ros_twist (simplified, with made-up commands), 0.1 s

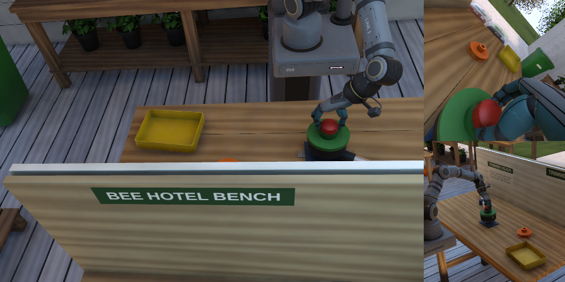R 513 46 125, 0 0 -100, -18 -98 0, 38, tips 12 13 104, 18 64 105, 3 63 105. Base. Camera 1263 -109 918, -65 -16 -74, -9 99 -13

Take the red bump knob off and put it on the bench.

twist: {linear: {x: -0.003, y: 0.003, z: 0.001}, angular: {x: 0.03, y: -0.01, z: 2.10}}
gripper: {position: 0.023}
thumb: {thumb_x: 0.000, thumb_y: 0.000, thumb_z: 0.000}
index: {index_x: 0.000, index_y: 0.000, index_z: 0.000}
middle: {middle_x: 0.000, middle_y: 0.000, middle_z: 0.000}
cmd_vel: {linear: {x: 0.000, y: 0.000}, angular: {z: 0.00}}
